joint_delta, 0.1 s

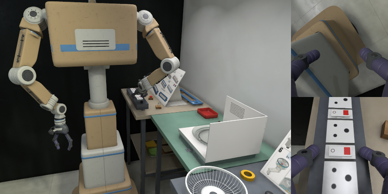R joints -30 31 -35 98 32 -16 117, 270 -314 919, 77 -3 -63, -3 -100 1, 58, tips 0 -38 146, 0 37 147. L joints -30 19 -41 73 -1 -46 -77, -56 225 757, -18 -2 -98, 53 84 -11, 58, tips 0 38 146, 0 -37 147. Torso joints 754. Base. Camera -1195 49 1454, 91 -26 -34, -27 -96 1

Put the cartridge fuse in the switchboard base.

R490509504528503485493501t500500500i500501500 L500500500500500500500501t500501500i500499500
